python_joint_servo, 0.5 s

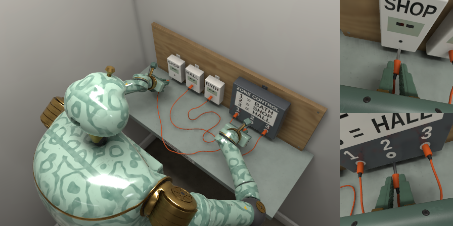R joints 44 31 -64 95 27 -73 -92, 578 -156 945, 75 2 -66, -1 -100 -5, 12. L joints 28 41 -37 92 31 -56 -126, 590 317 942, 77 1 -64, -2 -100 -4, 12. Torso joints 429. Base. Camera -104 -436 2052, 40 44 -80, 66 -75 -8
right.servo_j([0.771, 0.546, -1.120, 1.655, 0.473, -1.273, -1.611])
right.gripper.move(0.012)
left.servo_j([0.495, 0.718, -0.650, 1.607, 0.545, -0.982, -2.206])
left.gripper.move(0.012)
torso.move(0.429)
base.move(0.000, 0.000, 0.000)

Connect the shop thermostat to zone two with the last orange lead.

right.servo_j([0.772, 0.536, -1.124, 1.632, 0.462, -1.256, -1.612])
right.gripper.move(0.000)
left.servo_j([0.505, 0.709, -0.655, 1.590, 0.544, -0.975, -2.213])
left.gripper.move(0.000)
